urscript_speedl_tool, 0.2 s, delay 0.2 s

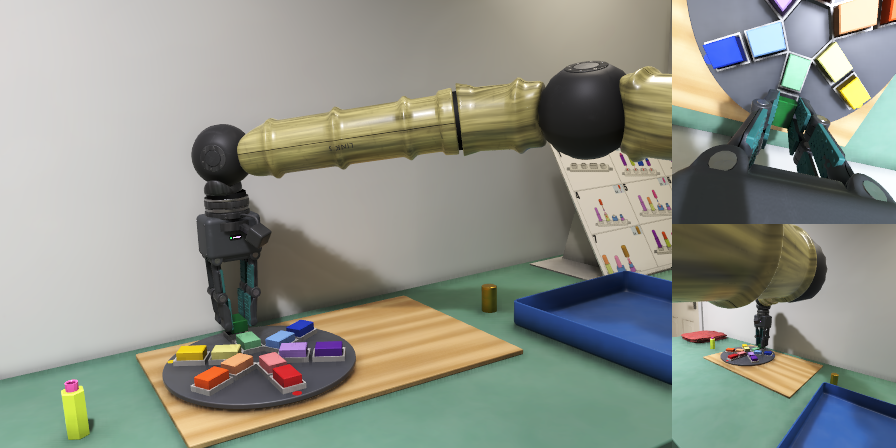R -164 311 917, -1 100 0, -89 -1 -46, 23. Camera 371, -1 20 98, 100 5 0

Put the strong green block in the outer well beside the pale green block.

speedl(in_tool([-0.002, -0.001, 0.016, 0.00, 0.02, 0.00]), a=5)
rq_move(179)
